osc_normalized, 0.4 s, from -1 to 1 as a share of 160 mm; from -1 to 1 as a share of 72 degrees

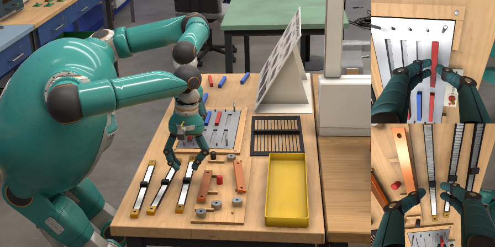R 417 -394 61, -7 1 -100, -100 6 7, 28, tips 0 -24 145, 12 22 147, -12 22 147. L 410 -96 35, 5 -12 -99, -100 7 -6, 6, tips 0 13 145, 12 -10 147, -12 -10 146. Base. Camera 575 -1830 779, -10 92 -39, 100 8 -6

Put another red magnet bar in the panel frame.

[0.000, 0.000, 0.000, 0.000, 0.000, 0.000, 0.54, 0.000, 0.000, 0.000, 0.000, 0.000, 0.000, 0.000, 0.000, 0.000, 0.004, 0.018, -0.034, 0.020, -0.003, 0.000, 1.00, 0.000, 0.000, 0.000, 0.000, 0.000, 0.000, 0.000, 0.000, 0.000, 0.000, 0.000, 0.000]
